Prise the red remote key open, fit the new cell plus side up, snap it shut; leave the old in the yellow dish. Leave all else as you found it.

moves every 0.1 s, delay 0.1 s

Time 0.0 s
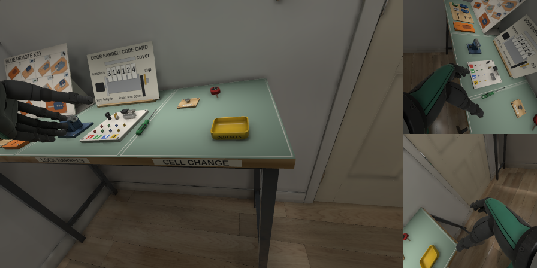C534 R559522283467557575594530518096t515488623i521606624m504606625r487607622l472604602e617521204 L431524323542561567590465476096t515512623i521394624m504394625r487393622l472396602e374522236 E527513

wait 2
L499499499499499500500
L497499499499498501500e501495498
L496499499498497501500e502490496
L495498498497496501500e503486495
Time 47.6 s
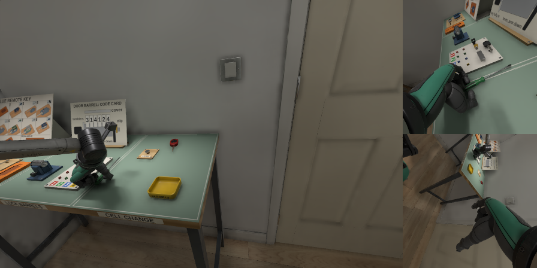C526 R589540275519591538411500545072t515488623i515605624m506544574r490540566l479539560e620552191 L404588358503596529599500489010t518471607i518435608m506457574r491460566l479461559e387512272 E527513

L496504503500495500500
L498504502500497500500
hold
hold
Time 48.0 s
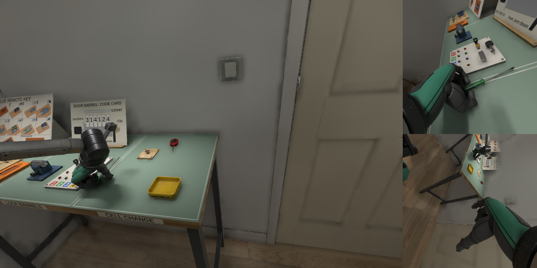C526 R589540275519591538411500545072t515488623i515605624m506544574r490540566l479539560e620552191 L403590359502596529600500494010t518471607i518435608m506457574r491460566l479461559e387514274 E527513

Lm500499501
hold
hold
hold
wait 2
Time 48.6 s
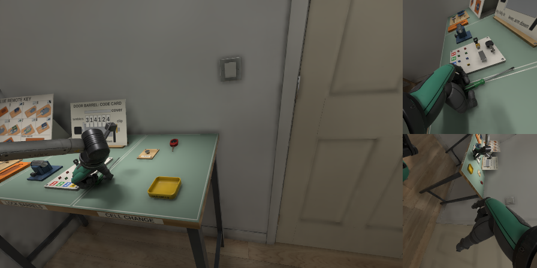C526 R589540275519591538411500545072t515488623i515605624m506544574r490540566l479539560e620552191 L403590359502596529600500494011t518471607i518435608m506456574r491460566l479461559e387514274 E527513

L500499500t500498500i500502500m500500501
L500497500t500495500i500505500
Li500505500
Li501505500
Li501505500
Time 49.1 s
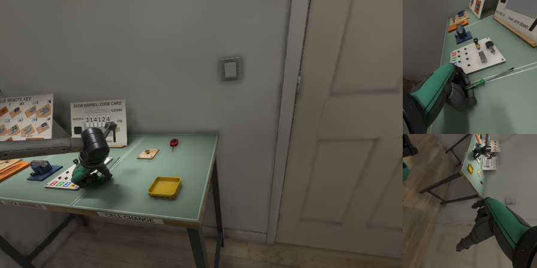C526 R589540275519591538411500545072t515488623i515605624m506544574r490540566l479539560e620552191 L403589359502596529600500494004t518467607i518439608m506456575r491460566l479461559e387514274 E527513

Lt500500498i500503498
Lt500499498i500503498m500500498r499500499l500500499
Lt500496498i500504498m500500497r499500498l500500498
Lr500500497
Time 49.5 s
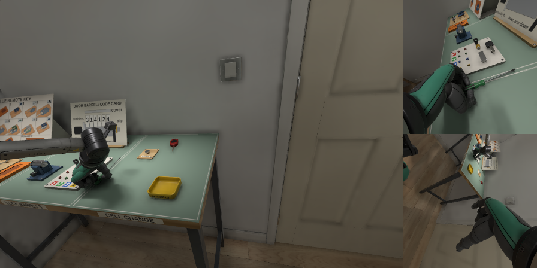C526 R589540275519591538411500545072t515488623i515605624m506544574r490540566l479539560e620552191 L403589359502596529600500494003t518467606i518441607m506456573r490460565l478461559e387514274 E527513

Li501505498m500500497l501500498
Lt501495498i501506498r500499498l501499498
Lt501494497i501506497m500500497r500499498l501499498
Lt500493497i501507497m500500497r500500497l500500498
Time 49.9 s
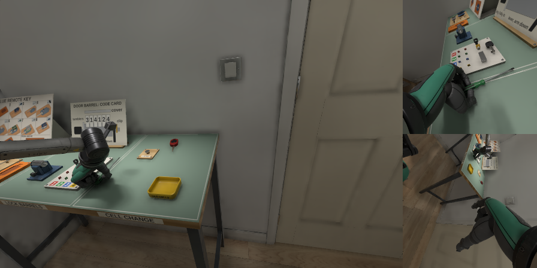C526 R589540275519591538411500545072t515488623i515605624m506544574r490540566l479539560e620552191 L403589359502596529600500494003t518467606i518442608m506456570r490459562l479460556e387514274 E527513

Lt500492496m500500497r500500497l500500498
Li501508496l501502499
hold
hold
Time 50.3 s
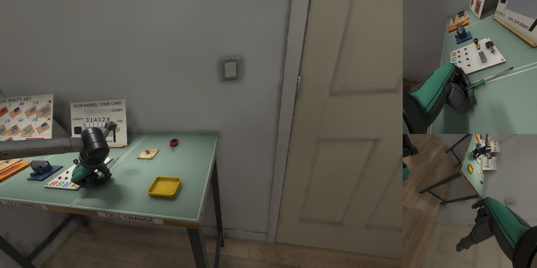C526 R589540275519591538411500545072t515488623i515605624m506544574r490540566l479539560e620552191 L403589359502596529600500494002t518466606i518442608m506456567r490459560l479462555e387514274 E527513

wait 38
L500499500
L500492500
L500483500501500500500
L500472500
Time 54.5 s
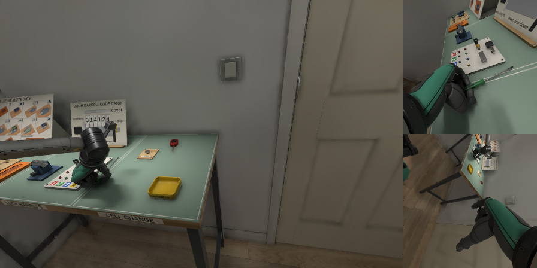C526 R589540275519591538411500545072t515488623i515605624m506544574r490540566l479539560e620552191 L403587359502596529600500494002t518466606i518442608m506456567r490459560l479462555e388513273 E527513

L499464499502500499500
L499458499506500496500
L499456498511500492500
L498461497514500490500
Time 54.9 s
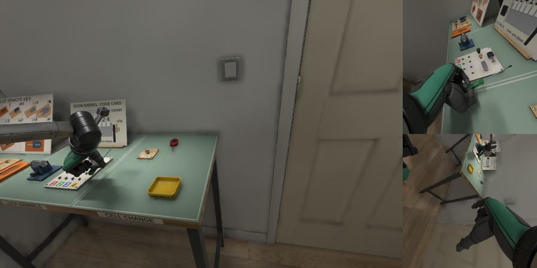C526 R589540275519591538411500545072t515488623i515605624m506544574r490540566l479539560e620552191 L403573359505594534600497494002t518466606i518442608m506456567r490459560l479462555e387506265 E527513

L498468497515500489500
L498473498516500489500
L498475498516500489500
L499477498514500490500
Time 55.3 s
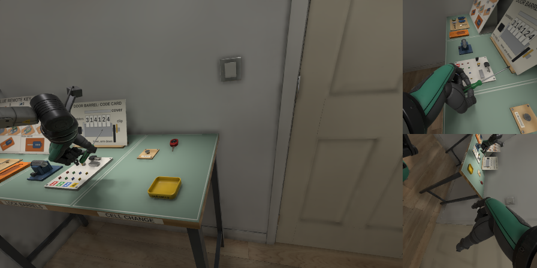C526 R589540275519591538411500545072t515488623i515605624m506544574r490540566l479539560e620552191 L403559359519582554598483492002t518466606i518442608m506456567r490459560l479462555e385504251 E527513

L499480498512500491500
L499484499510500493500
L499488499508500495500
hold
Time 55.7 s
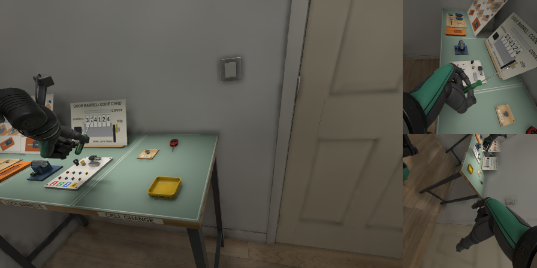C526 R589540275519591538411500545072t515488623i515605624m506544574r490540566l479539560e620552191 L402551358528569567596473488002t518466606i518442608m506456567r490459560l479462555e384505244 E527513

hold
L500499500
hold
hold
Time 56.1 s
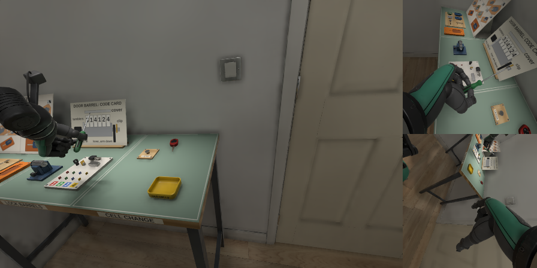C526 R589540275519591538411500545072t515488623i515605624m506544574r490540566l479539560e620552191 L403550358528568568595473488002t518466606i518442608m506456567r490459560l479462555e384505243 E527513

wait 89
L503501500500504501500
L507502501500509503500
L511502501500514505500e497506497
L513503501500517506500
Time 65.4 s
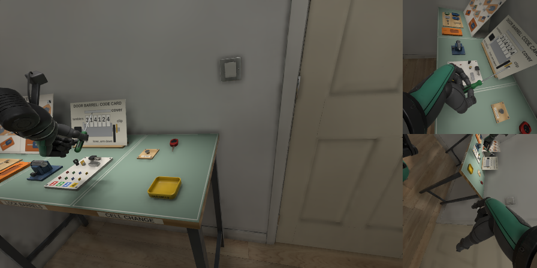C526 R589540275519591538411500545072t515488623i515605624m506544574r490540566l479539560e620552191 L404551359531569565595476480002t518466606i518442608m506456567r490459560l479462555e384506242 E527513

L516504501499520507500
L518504502499523508500
L520504502499524509500
L520504503500524509500
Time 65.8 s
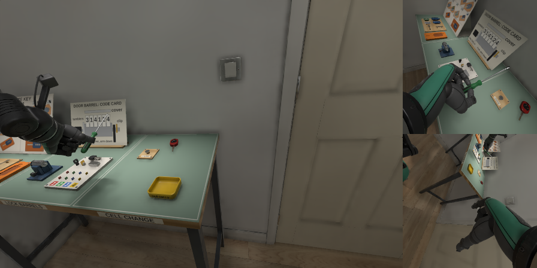C526 R589540275519591538411500545072t515488623i515605624m506544574r490540566l479539560e620552191 L411552359541573554587485454002t518466606i518442608m506456567r490459560l479462555e383508242 E527513

L520505503499524508500
L520505503499524508500
L520504502499524509500
L520504502500524509500
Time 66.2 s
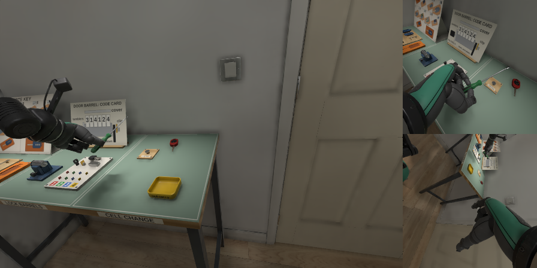C526 R589540275519591538411500545072t515488623i515605624m506544574r490540566l479539560e620552191 L421555359548580536565495425002t518466606i518442608m506456567r490459560l479462555e382510244 E527513

L521504503500524509500
L521505503499524509500
L521504503499524509500
L521504502499525508500
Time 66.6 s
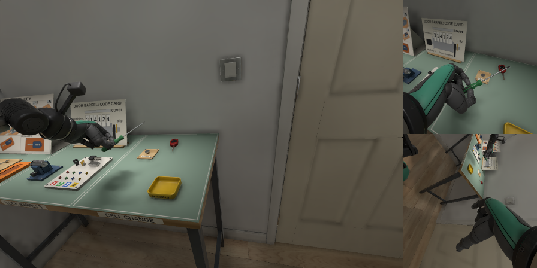C526 R589540275519591538411500545072t515488623i515605624m506544574r490540566l479539560e620552191 L428557360547586521541500409002t518466606i518442608m506456567r490459560l479462555e380514250 E527513

L521504502500525508500
L522505502500524509500
L522505503500524509500
L521505503499523509500
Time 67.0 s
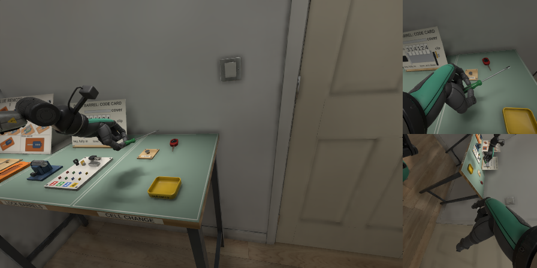C526 R589540275519591538411500545072t515488623i515605624m506544574r490540566l479539560e620552191 L437559360541591506508503400002t518466606i518442608m506456567r490459560l479462555e380521259 E527513

L519504502499521508500
L517503501499519507500
L514502501500515505500
L510502501500511503500
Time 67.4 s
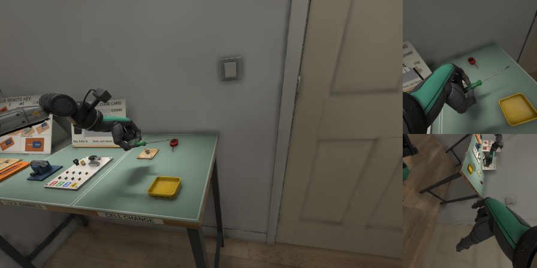C526 R589540275519591538411500545072t515488623i515605624m506544574r490540566l479539560e620552191 L445561361530595493477501403002t518466606i518442608m506456567r490459560l479462555e381527268 E527513

L505501500500506502500
hold
hold
hold
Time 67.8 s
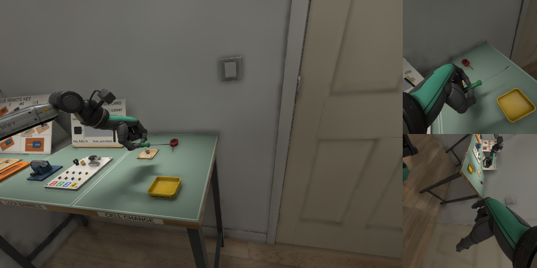C526 R589540275519591538411500545072t515488623i515605624m506544574r490540566l479539560e620552191 L446561361528596492472500404002t518466606i518442608m506456567r490459560l479462555e381528270 E527513

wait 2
B501505504
B502516513
B503531524
B504544535
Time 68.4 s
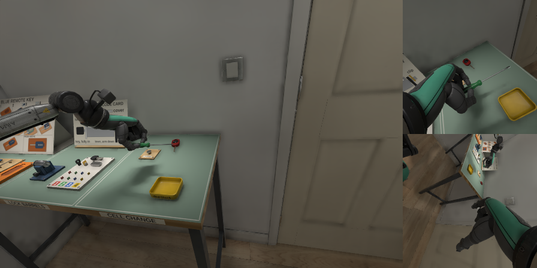C526 R589541275519591538411499546072t515488623i515605624m506544574r490540566l479539560e617552194 L446560361528596492472500404002t518466606i518442608m506456567r490459560l479462555e377528271 E527513

B505555543
B506561549
B506562550
B505558547
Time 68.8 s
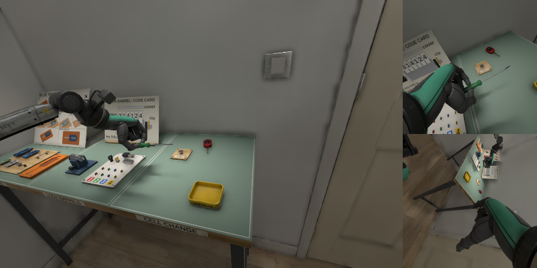C526 R589540275519591538411500545072t515488623i515605624m506544574r490540566l479539560e618552195 L446561361528596492472500404002t518466606i518442608m506456567r490459560l479462555e377528269 E527513

B504552542
B504542534
B503528523
B502513511
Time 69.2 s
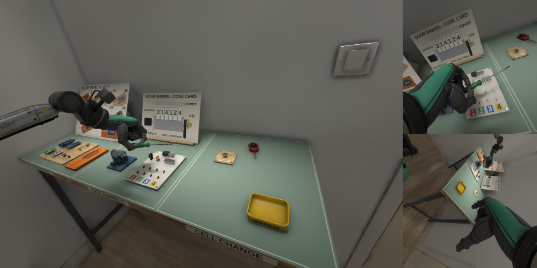C526 R590540275520591537411501545072t515488623i515605624m506544574r490540566l479539560e620552192 L446561361529595492472500404002t518466606i518442608m506456567r490459560l479462555e381528269 E527513

B503509508
B508517515
B513532528
B517546539
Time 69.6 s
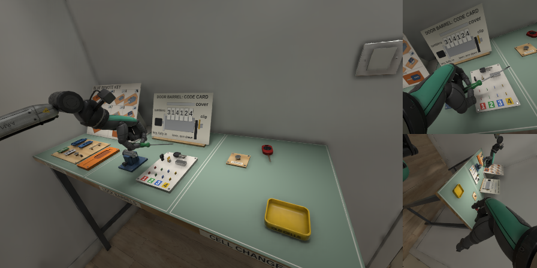C526 R589541275519590538411499546072t515488623i515605624m506544574r490540566l479539560e616552196 L446560361527596493472501404002t518466606i518442608m506456567r490459560l479462555e377529272 E527513

B520556547
B522560550
B522559551
B520554547
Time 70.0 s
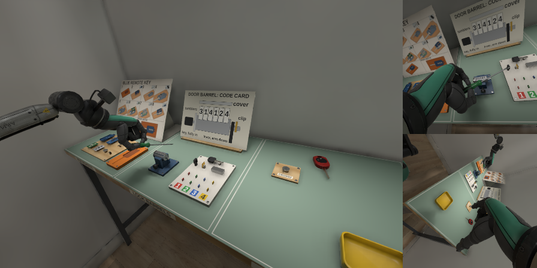C526 R589540275519591538411500545072t515488623i515605624m506544574r490540566l479539560e618552195 L446561360528596492472500404002t518466606i518442608m506456567r490459560l479462555e378528269 E527513

B517545540
B513534530
B508520518
hold
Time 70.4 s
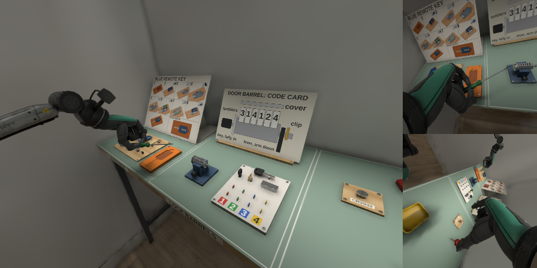C527 R589540275520591537411501545072t515488623i515605624m506544574r490540566l479539560e620552191 L446562360529595492472500404002t518466606i518442608m506456567r490459560l479462555e381528269 E527513

hold
hold
hold
hold
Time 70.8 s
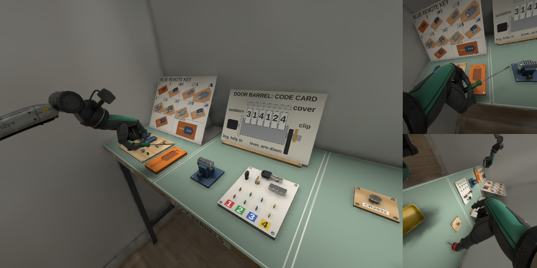C526 R589540275519591538411500546072t515488623i515605624m506544574r490540566l479539560e619552191 L446561361528596492472500404002t518466606i518442608m506456567r490459560l479462555e380528270 E527513

hold
hold
hold
hold
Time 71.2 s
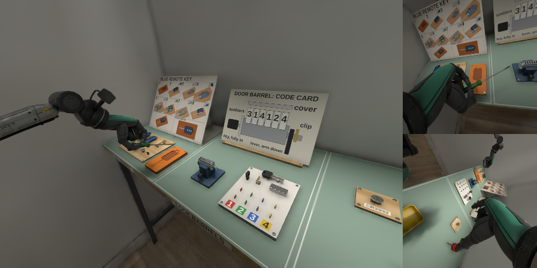C526 R589540275519591538411500545072t515488623i515605624m506544574r490540566l479539560e620552191 L446561361528596492472500404002t518466606i518442608m506456567r490459560l479462555e381528270 E527513

L500500500
hold
hold
Re501490490
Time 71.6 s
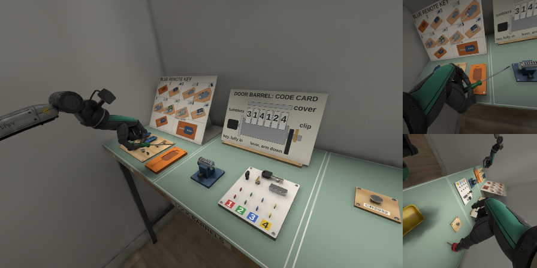C526 R589540275519591538411500545072t515488623i515605624m506544574r490540566l479539560e620552191 L446561361528596492472500404002t518466606i518442608m506456567r490459560l479462555e381528270 E527513

Re501481483
Re500477480
Re499480482
Re498481485
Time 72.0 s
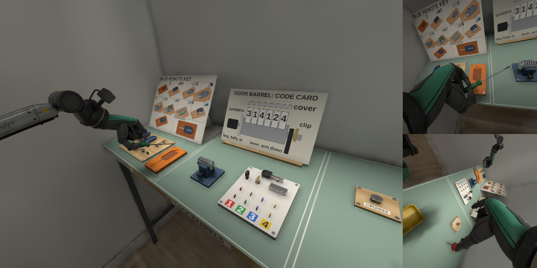C526 R589540275520591538411500545072t515488623i515605624m506544574r490540566l479539560e620544184 L446561361528596492472500404002t518466606i518442608m506456567r490459560l479462555e381528270 E527513

Re498483488
Re498485490
Re499489491
R500499500
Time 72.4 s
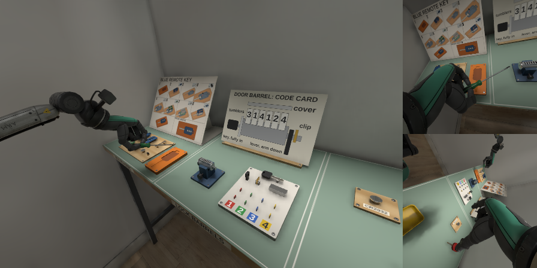C526 R589541275519591537411500545072t515488623i515605624m506544574r490540566l479539560e619538180 L446561361528596492472500404002t518466606i518442608m506456567r490459560l479462555e381528270 E527513

Re499493495
Re498490494 Le500497499
hold
Re498493496 Le500501499
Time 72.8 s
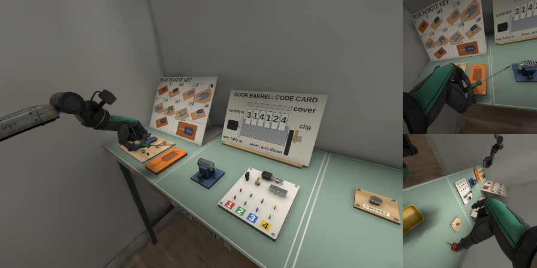C526 R590541275519591538411500545072t515488623i515605624m506544574r490540566l479539560e619536178 L446562361528596492472500404002t518466606i518442608m506456567r490459560l479462555e381528270 E527513

hold
Re498493496 L500499500e500501500
Le500502501
hold
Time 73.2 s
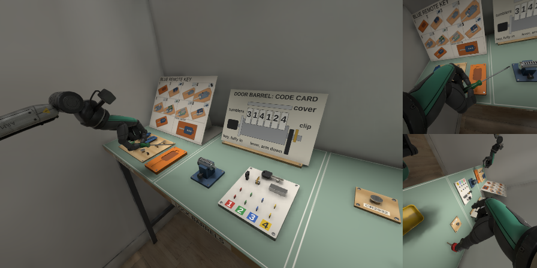C526 R589540275519591538411500545072t515488623i515605624m506544574r490540566l479539560e618533176 L446561361528596492472500404002t518466606i518442608m506456567r490459560l479462555e381528270 E527513

hold
hold
hold
hold
R504504504t500504501i500490502
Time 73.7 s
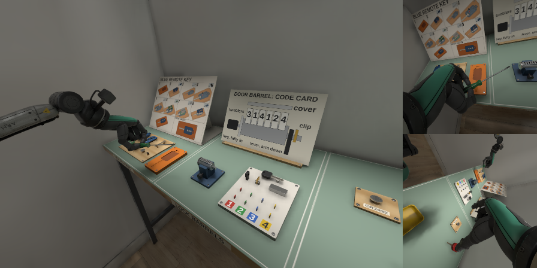C526 R589540275519591538411500545072t515488623i515605624m506544574r490540566l479539560e618533176 L446561361528596492472500404002t518466606i518442608m506456567r490459560l479462555e381528270 E527513

R508508510t500510502i500485502
R512513516t500511501i500484501
R515516520t500513500i500488500
R518521524t500510500i500489500
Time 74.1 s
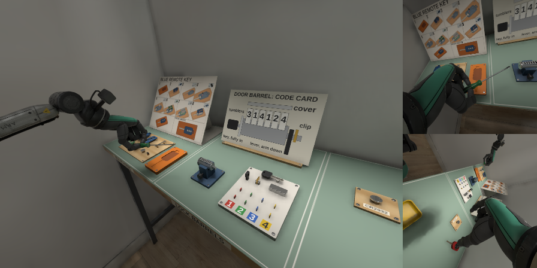C526 R594545280519591537411500545051t515500625i515588625m506544574r490540566l479539560e619533179 L446561361528596492472500404002t518466606i518442608m506456567r490459560l479462555e381528270 E527513

R521524527t500511500i500495500
R522525529t500505500i500495500
R523525530t500504500
R523526531t500503500
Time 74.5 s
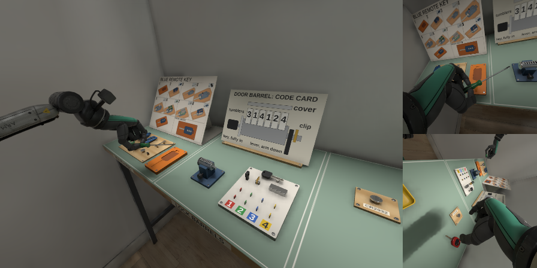C526 R602555292519591537411500545039t515509625i515581625m506544574r490540566l479539560e620534187 L446561361528596492472500404002t518466606i518442608m506456567r490459560l479462555e381528270 E527513

R523526530t500503500e502501523
R523526530t500504500e501501524
R523525530t500505500i500493500m500500499l500500499e500502525
R522525530t500501500i500500499m499500500l500500499e499503526
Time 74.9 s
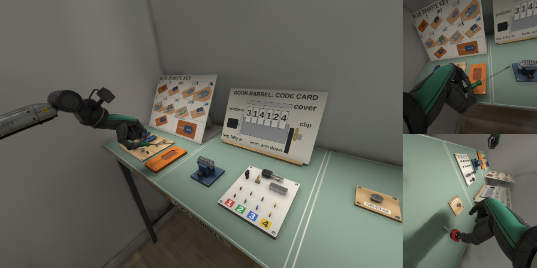C526 R611565304519591537411500545034t515513625i515579626m506544574r490540566l479539560e620534196 L446560360528596492472500404002t518466606i518442608m506456567r490459560l479462555e381528269 E527513

R521524528501501499500t500501500i500501500m500500501l499500500
R518522524t500499500m500500501l500500501
R516518521
R512513516l501500500
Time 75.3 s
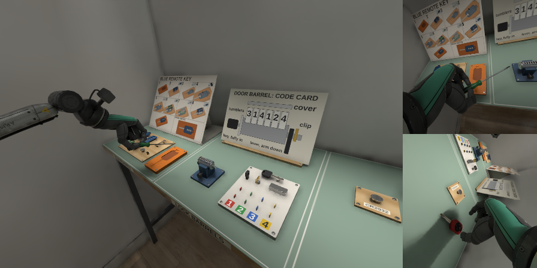C526 R620576315519591538411500546034t515513625i515580625m506544575r490540566l479539560e620537206 L446561360528596492472500404002t518466606i518442608m506456567r490459560l479462555e381528269 E527513

R509509512
R505505506
R502501502500500500500
hold
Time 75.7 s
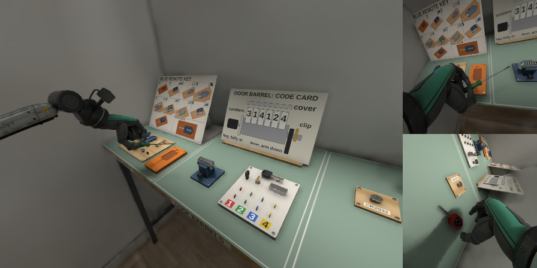C526 R622578318519591538411500546034t515513625i515580625m506544575r490540566l479539560e619538210 L446561360528596492472500404002t518466606i518442608m506456567r490459560l479462555e381528269 E527513

R500499500
hold
R499504498
R498510496
R498516495
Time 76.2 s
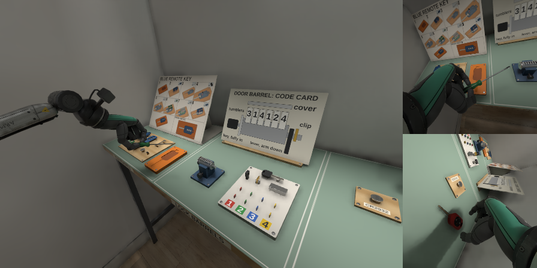C526 R621579317519591538411500546034t515513625i515580625m506544575r490540566l479539560e619538210 L446561360528596492472500404002t518466606i518442608m506456567r490459560l479462555e381528269 E527513

R498518495
R498517497
R499513498
R500508499
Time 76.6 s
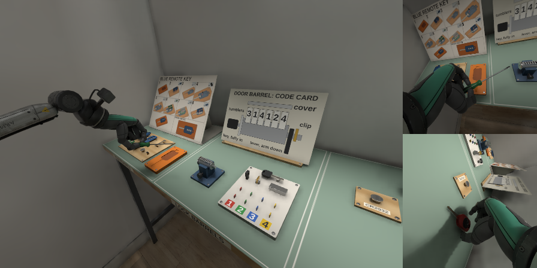C526 R621585316519591538411500546034t515513625i515580625m506544575r490540566l479539560e619541208 L446561360528596492472500404002t518466606i518442608m506456567r490459560l479462555e381528269 E527513

R500503500
hold
hold
hold
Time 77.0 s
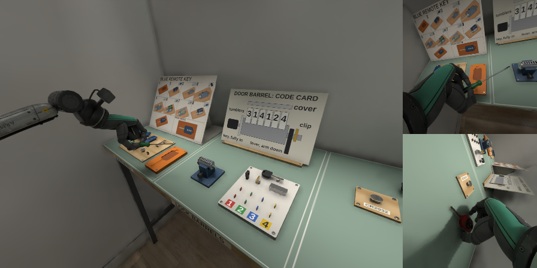C526 R621586316520591538411500546034t515513624i515580625m506544575r490540566l479539560e620541208 L446561360528596492472500404002t518466606i518442608m506456567r490459560l479462555e381528270 E527513

R501501500t501505500i500495500
R501499500
Ri500495500
R500499500t500505500i500495500
Rt500504500i500495500
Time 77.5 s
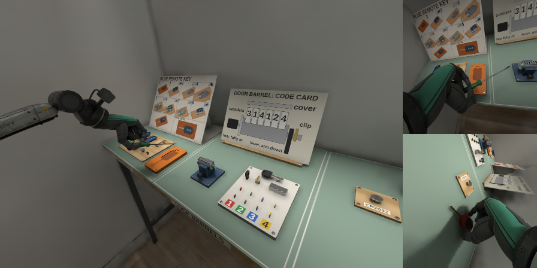C526 R621586316519591538411500546026t515518625i515574626m506544575r490540566l479539560e619541208 L446561360528596492472500404002t518466606i518442608m506456567r490459560l479462555e381528269 E527513

Rt500504500i500495500
Rt500504500i500494500
Rt500504500i500494500
Ri500496499
Rt501511498i502489497m500500497r500500498l500500498
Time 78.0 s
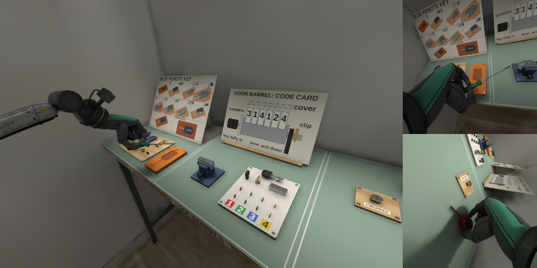C526 R621586316519591538411500546021t515521625i515570626m506544575r490540566l479539560e619541208 L446561360528596492472500404002t518466606i518442608m506456567r490459560l479462555e381528269 E527513

Rt502519495i503482494r500500497
Rt502523494i503480494m500500497l501500497
Rt502523494i502479494m500500497r500500497
R500495500m500500497r500500497l501501497e500495501
